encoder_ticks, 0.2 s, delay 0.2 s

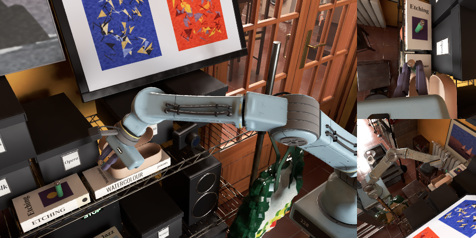R joints 5 47 -51 64 -105 -55 -65, 716 -339 120, 63 -25 -74, 16 -88 44, 12. Torso joints 582. Base. Camera 910 285 673, -47 -68 -56, -82 57 0
2102,2582,1463,2781,857,1419,1306,12,582,0,0,2048

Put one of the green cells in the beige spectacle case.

2151,2597,1488,2666,772,1193,1215,0,582,0,0,2048
